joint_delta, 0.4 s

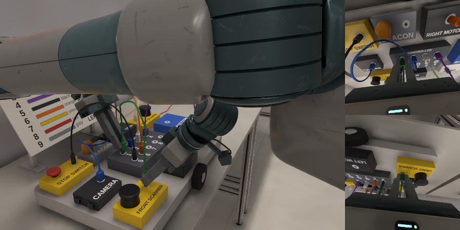R joints 85 -10 -120 126 33 -89 122, 412 153 125, 57 27 -78, -44 90 0, 16. L joints 79 26 -94 70 112 -89 -112, 604 134 131, -45 -22 -87, 43 -90 0, 16. Torso joints 831. Base. Camera -90 466 542, 73 -56 -39, -61 -79 0

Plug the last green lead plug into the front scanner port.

R487501489487488510497484 L490496499490492507492484 B500500500
